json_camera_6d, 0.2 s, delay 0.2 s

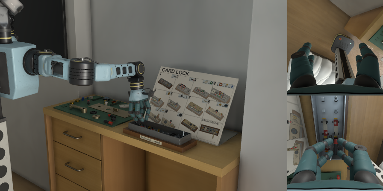R -11 101 1597, 13 98 16, -66 20 -73, 9, tips 19 -13 131, 19 13 131, -19 13 131, -19 -13 131. L -744 -201 2006, 0 96 28, 98 5 -17, 112, tips 19 66 131, 19 -66 131, -19 -66 131, -19 66 131. Base. Camera 613, 0 -96 -27
{"right": {"position": [-0.011, 0.101, 1.597], "rotation": [0.744, 0.009, -0.668, -0.656, 0.202, -0.728], "gripper": 0.009, "thumb": [0.019, -0.013, 0.131], "index": [0.019, 0.013, 0.131], "middle": [-0.019, 0.013, 0.131], "ring": [-0.019, -0.013, 0.131]}, "left": {"position": [-0.744, -0.201, 2.006], "rotation": [0.173, -0.271, 0.947, 0.985, 0.050, -0.166], "gripper": 0.112, "thumb": [0.019, 0.066, 0.131], "index": [0.019, -0.066, 0.131], "middle": [-0.019, -0.066, 0.131], "ring": [-0.019, 0.066, 0.131]}, "base": [0.000, 0.000, 0.000]}

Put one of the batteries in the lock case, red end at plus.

{"right": {"position": [-0.013, 0.118, 1.603], "rotation": [0.746, 0.010, -0.666, -0.654, 0.203, -0.729], "gripper": 0.000, "thumb": [0.019, -0.005, 0.131], "index": [0.019, 0.006, 0.131], "middle": [-0.019, 0.007, 0.131], "ring": [-0.019, -0.005, 0.131]}, "left": {"position": [-0.744, -0.201, 2.006], "rotation": [0.173, -0.271, 0.947, 0.985, 0.050, -0.166], "gripper": 0.112, "thumb": [0.019, 0.066, 0.131], "index": [0.019, -0.066, 0.131], "middle": [-0.019, -0.066, 0.131], "ring": [-0.019, 0.066, 0.131]}, "base": [0.000, 0.000, 0.000]}
